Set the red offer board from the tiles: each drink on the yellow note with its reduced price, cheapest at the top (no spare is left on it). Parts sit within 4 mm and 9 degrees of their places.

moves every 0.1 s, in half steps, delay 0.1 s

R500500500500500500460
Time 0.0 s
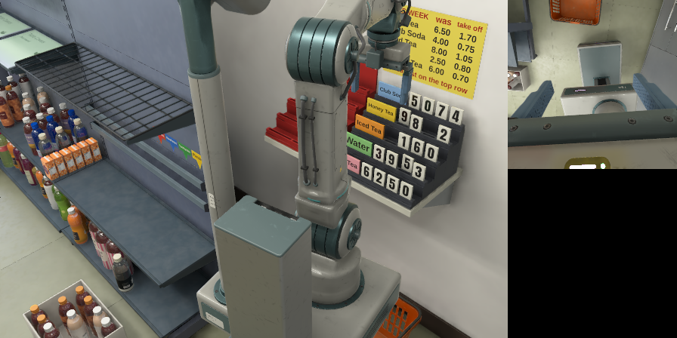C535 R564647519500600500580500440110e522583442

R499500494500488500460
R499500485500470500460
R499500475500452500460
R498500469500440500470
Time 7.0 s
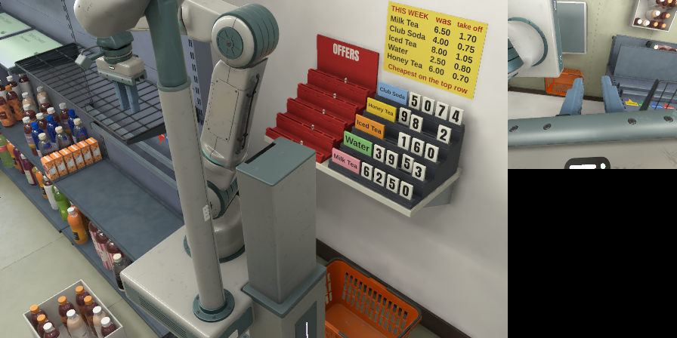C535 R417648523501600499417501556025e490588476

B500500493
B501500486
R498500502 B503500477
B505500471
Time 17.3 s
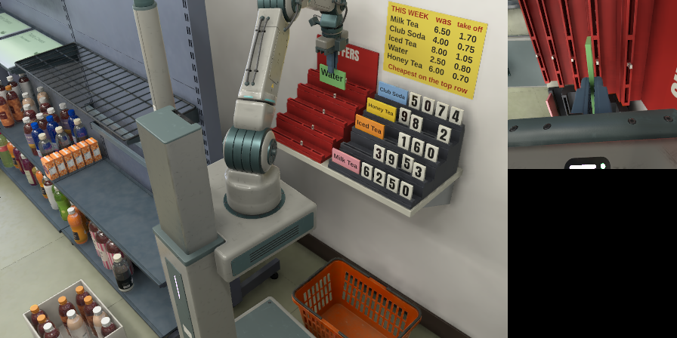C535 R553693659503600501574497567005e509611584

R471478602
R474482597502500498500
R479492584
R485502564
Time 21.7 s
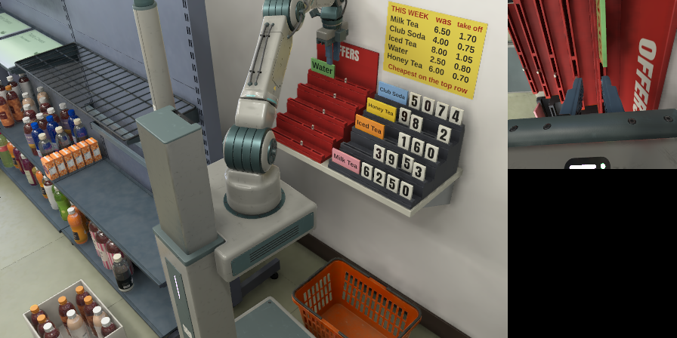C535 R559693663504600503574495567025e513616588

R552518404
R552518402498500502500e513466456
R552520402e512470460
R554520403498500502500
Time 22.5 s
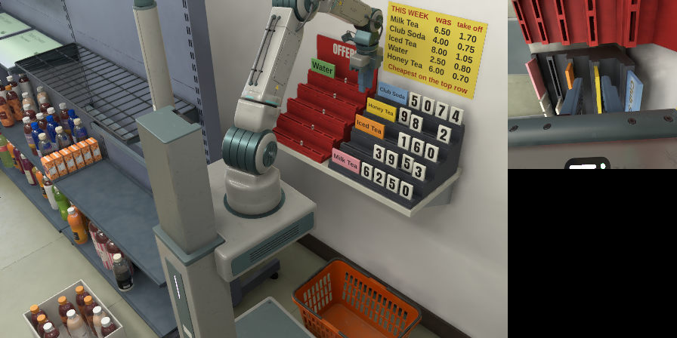C535 R580701624502600501574498568025e521604570

R552520402
R552520402
R552520404498500502500e524496472
R552522404e528502475
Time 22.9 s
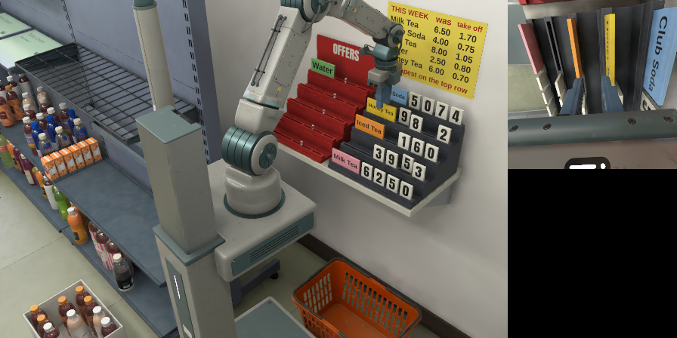C535 R590705604501600500574499568025e526603563

R551526408e529504475
R545530419
R535534438
R522536462
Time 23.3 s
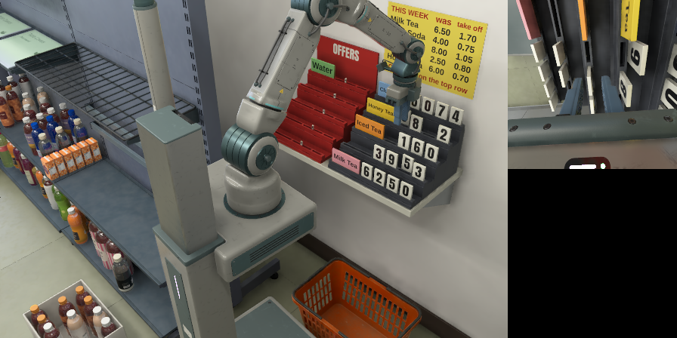C535 R599711588501600500573499568025e532604558

R510532480498500502500
R504518493
hold
R500500500
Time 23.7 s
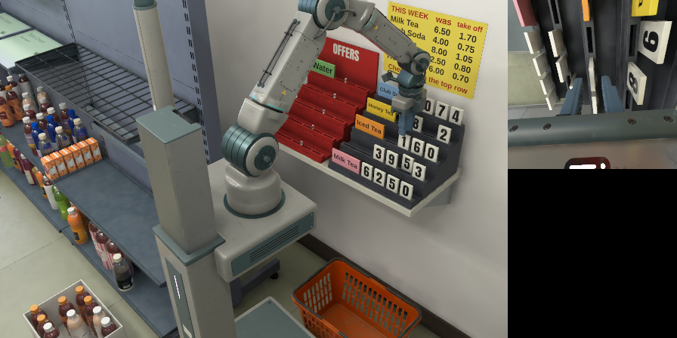C535 R601716585500600499573501568025e535606558

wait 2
R500510500
R498518500
R498522500
R500520500
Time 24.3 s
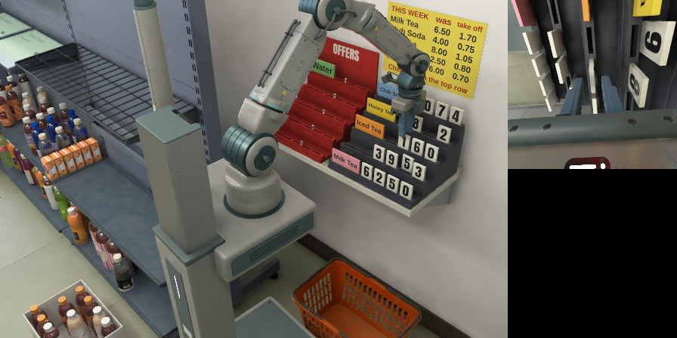C535 R601718585500600499573501568025e536607559

R500514500
R500508500
hold
hold
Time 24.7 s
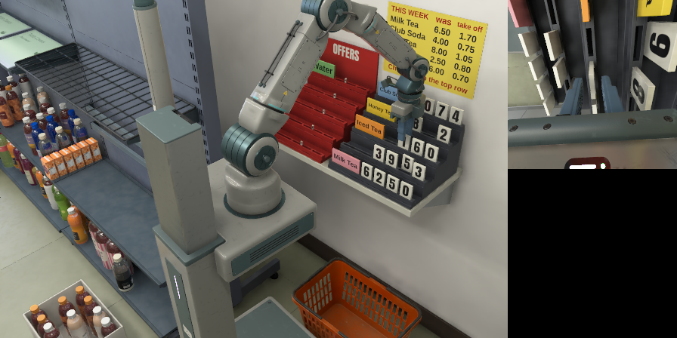C535 R601721585500600499573501568025e537608559

R500500500500500500475
hold
hold
hold
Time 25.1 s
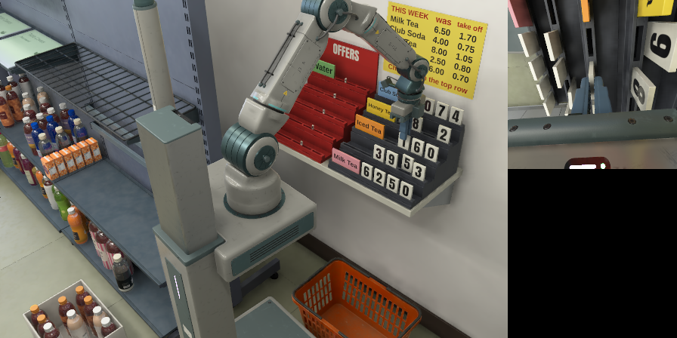C535 R601721585500600499573501568005e537608559

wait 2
R500486500
R500470500
R500446500
R500430500
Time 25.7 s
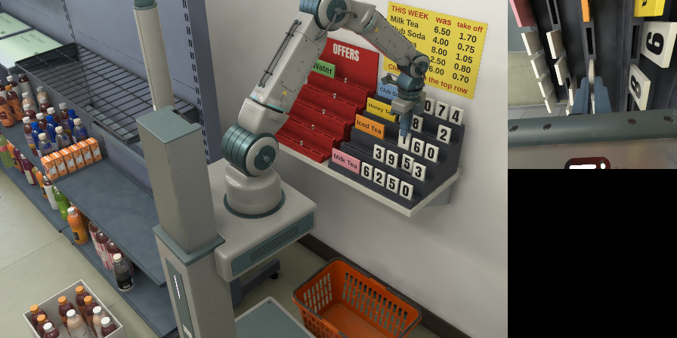C535 R601715585500600499573501568005e535605558

R496408507
R487400522
R473416552500500498500
R461446582502500498500e463490521
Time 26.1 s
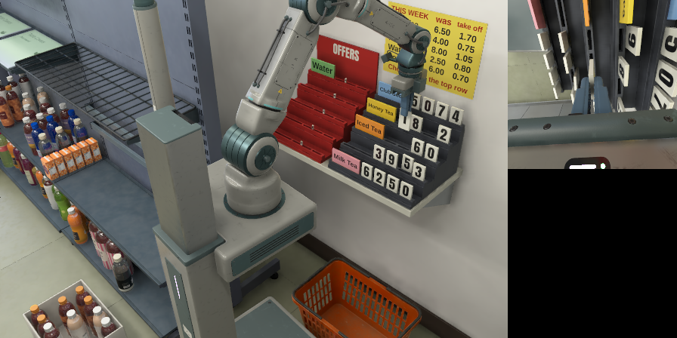C535 R598697590501600499574500568005e527600555

R453472603
R450484608502500498500
R448490606
R450492606502500498500
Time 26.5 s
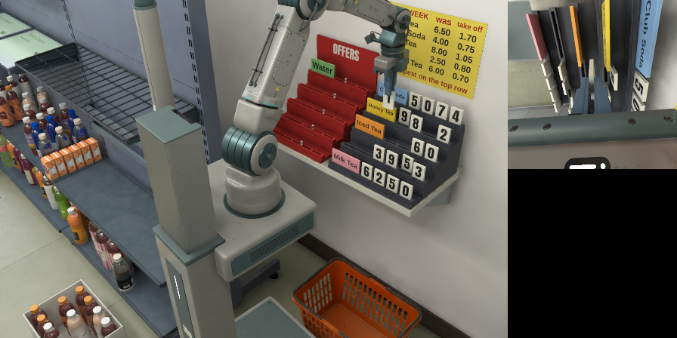C535 R589692611502600501574498568005e522601562

R450494606502500498500
R450494608
R450492606502500498500
R450492606502500498500
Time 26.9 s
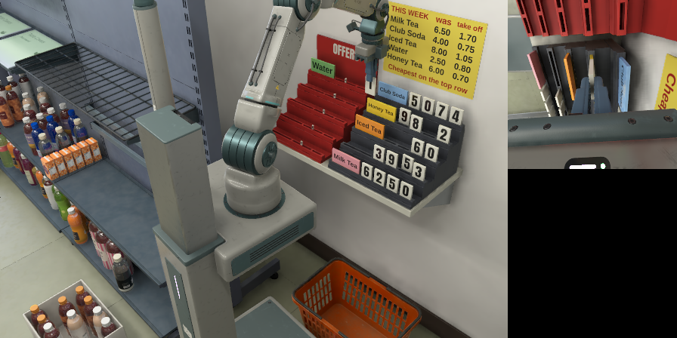C535 R579691633503600501574497568005e520605571

R450492606502500498500
R448492606502500498500e480538557
R450494604502500498500
R454496599503500496500
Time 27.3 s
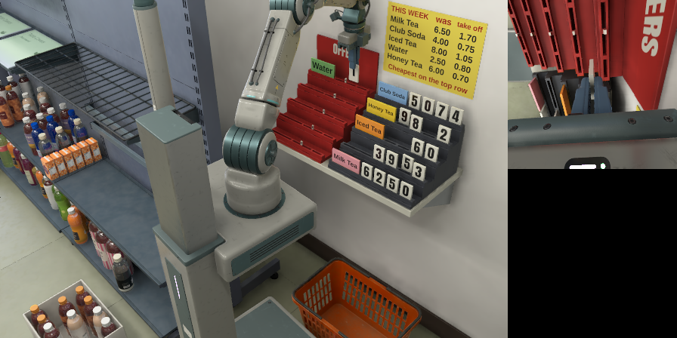C535 R569690654504600502574495568005e516613583

R463504582
R471512563
R485520536
R495520515
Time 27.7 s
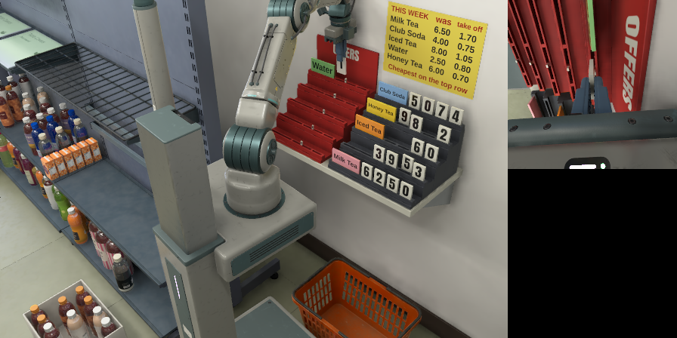C535 R563692668505600503574494568005e515621591

R502512500
hold
hold
R500500500
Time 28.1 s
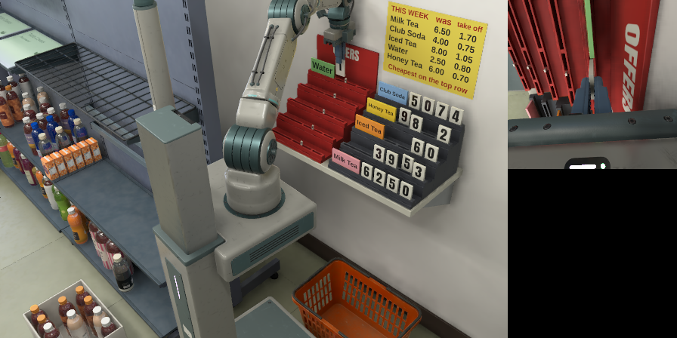C535 R563693668506600503574494567005e516621591

hold
R500506500
R500518500
R500526500498500502500
R500528500
R502526500
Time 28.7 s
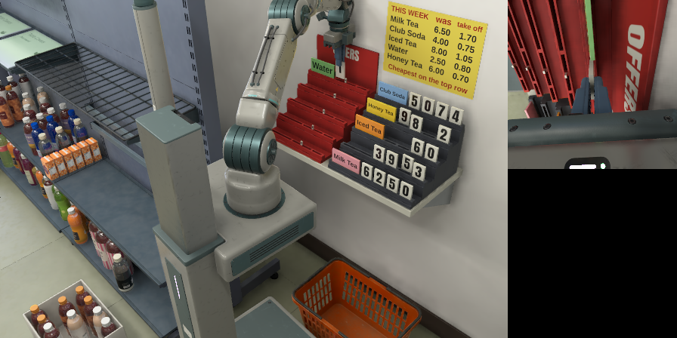C535 R563697668506600503574494567005e516623592

R502528500
R502524500
hold
hold
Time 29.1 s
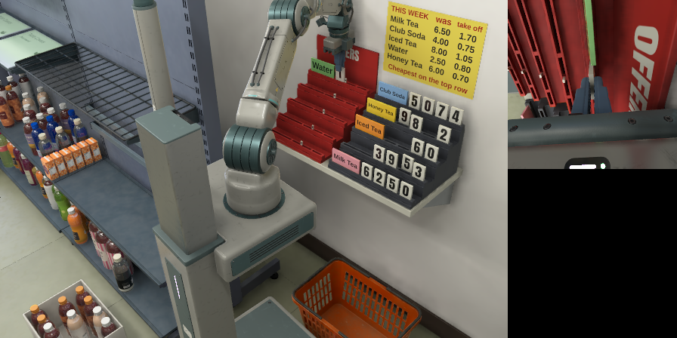C535 R563701668506600504574493567005e516623592

hold
hold
R500502500498500502525
hold
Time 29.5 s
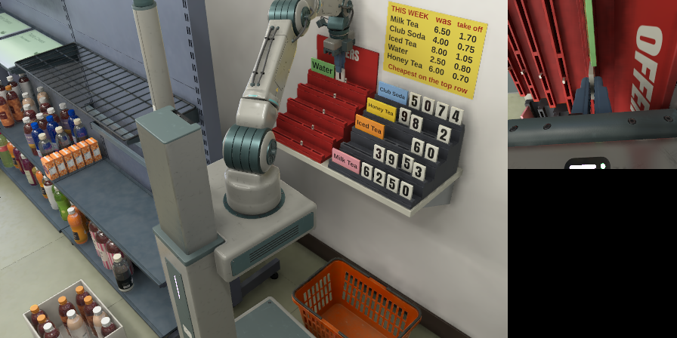C535 R563702668506600504574493567005e516623592

hold
hold
hold
hold
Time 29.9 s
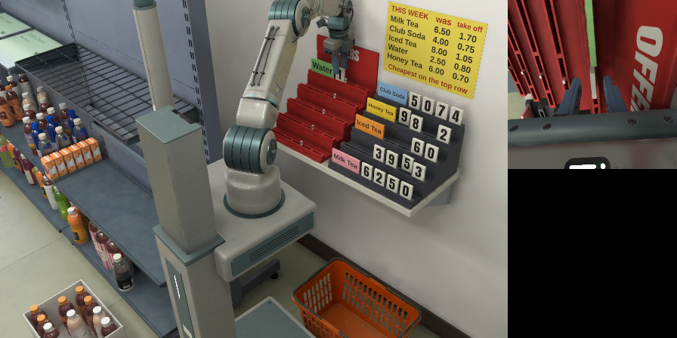C535 R563702668506600503574494567030e516623593

hold
hold
hold
hold
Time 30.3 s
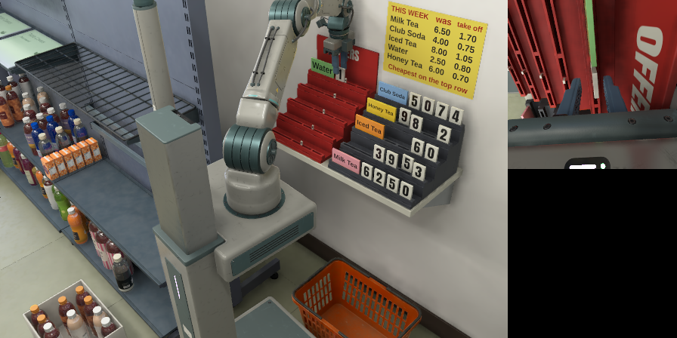C535 R563702668505600503574494567030e516623593

hold
R502488500500500502503
R502474498
R506450493500500500500
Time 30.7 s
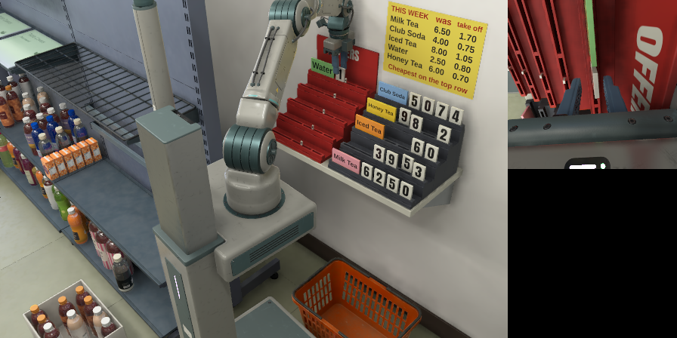C535 R563701668505600503574494567033e516623592

R514436480
R535440456
R556458434
R572476419500500500500
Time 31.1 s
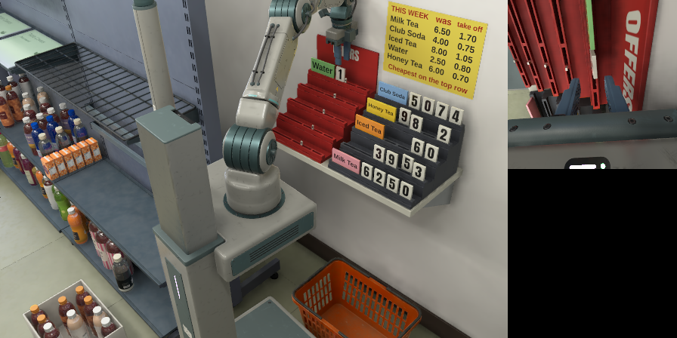C535 R567690663505600503574494567033e518617586

R574490415500500498500e519468457
R574496415e519474459
R574498417e522478462
R576500415e528482461
